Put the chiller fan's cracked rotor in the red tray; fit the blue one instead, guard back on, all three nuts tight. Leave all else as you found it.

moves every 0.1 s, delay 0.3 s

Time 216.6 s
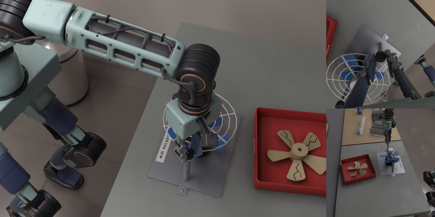C555 R517719377499600500418499443025e435645407

R500499500500546500500
R500499500500555500500
R500499500500555499500
R500499500500557499500
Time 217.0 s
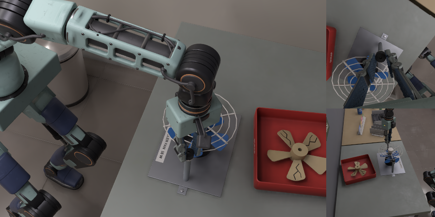C555 R517719377499600500410499456024e435645408

R500499500499556500500
R500499500499557500500
R500499500499557500500
R500499500499557500500
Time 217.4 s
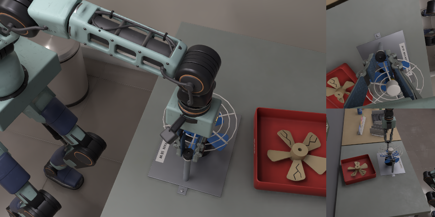C555 R517719377499600501412499548024e437644411

R500499500499557500500
R500499500499557500500
R500499500499556500500
R500499500499556500500
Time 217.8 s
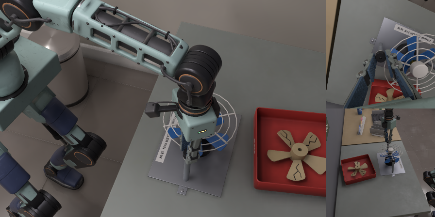C555 R518719377499600501479499598024e439643415

R500499500499556500500
R500499500499557500500
R500499500499556501500
R500499500499556501500
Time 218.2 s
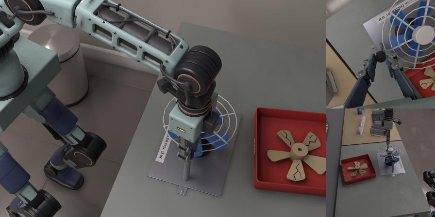C555 R518719377499600501551499586024e441643419

R500499500499557501500
R500499500499557501500
R500499500499556501500
R500499500500556501500
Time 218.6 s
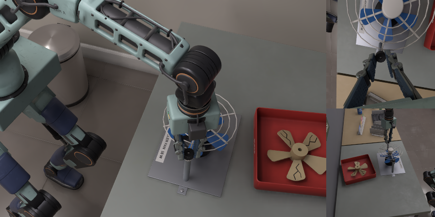C555 R518719377500600501599500517024e443643422

R500499500500558500500
R500499500499558500500
R500499500499558500500
R500499500500557500500
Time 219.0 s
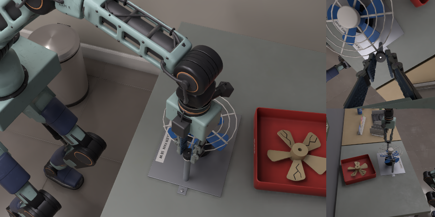C555 R518719377499600501571501429024e445643426

R500500500500554500500
R500500500500534500500
hold
hold
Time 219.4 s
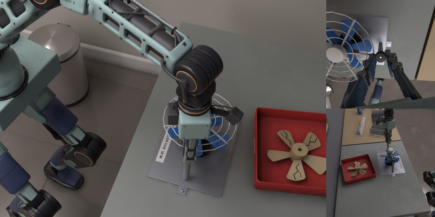C555 R518718377499600501494501400025e448644429

hold
R499500500500509500500
R499500500500516500500
R500500500500518500500
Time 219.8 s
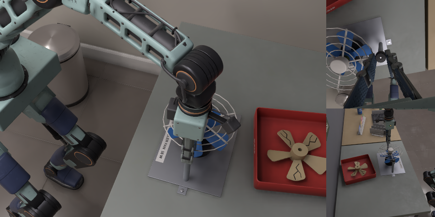C555 R518718377500600501474501403024e449645430

R500500500500518501500
R500500500500518501500e506504506
R500501500500517500500e514510516
R500500500500512500500e514511517
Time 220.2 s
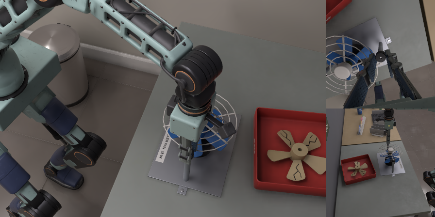C555 R518718377500600501454501411024e449645431

R500500500499506500500
hold
hold
R500499500500501501516
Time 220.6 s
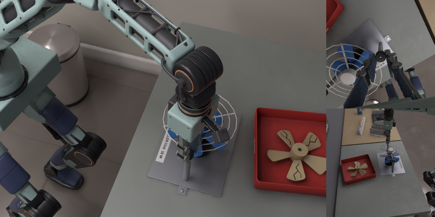C555 R518718377499600501439501421024e453648436

hold
hold
R500499500500501500500
R500500500
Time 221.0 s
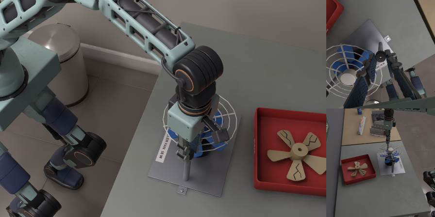C555 R518718377499600501438500421026e454648436

hold
hold
hold
R500495500500500500520
R500488500499499500500
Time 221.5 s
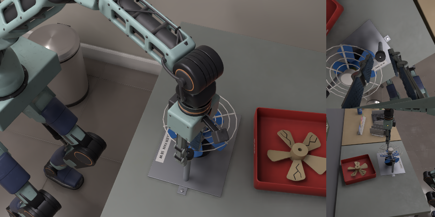C555 R518718377499600501437500422040e454649436

R498477501499495498500
R496470502498489496500
R492472504494479493500
R490479506491470491500e465468524
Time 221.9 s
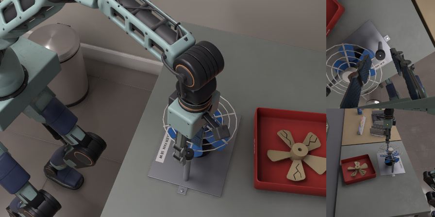C555 R518715377499600500439500421056e453648436

R488483507489466490500
R488487507488466491500
R488488507486466492500
R489488507484466493500
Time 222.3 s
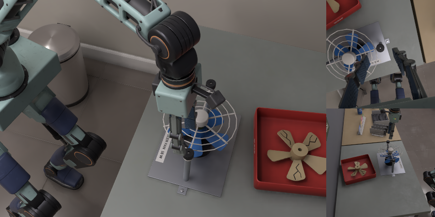C555 R514703379513599492470496405060e443638442

R490490506485472495500
R493493504489481497500
R497496502494490498500
hold
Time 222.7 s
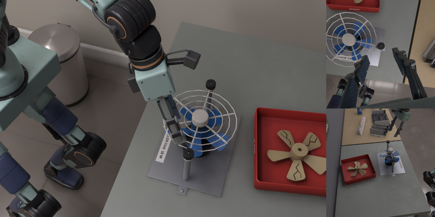C555 R510698382530594484514479403060e420625447

hold
hold
hold
hold
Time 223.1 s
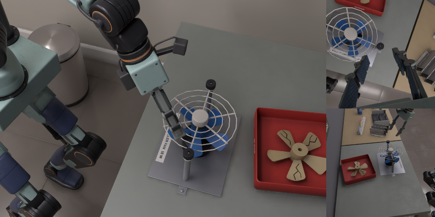C555 R508696383536591479530468410060e410622447

hold
hold
hold
hold
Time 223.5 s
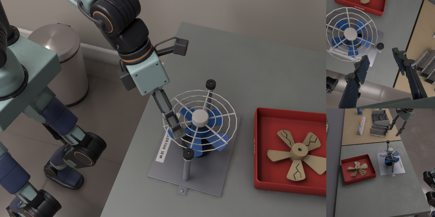C555 R508697383536591480530468410060e411622447

hold
hold
hold
hold
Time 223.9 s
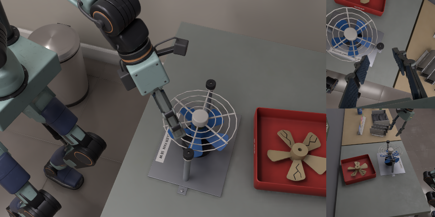C555 R508697383536591480530468410060e411622447

done
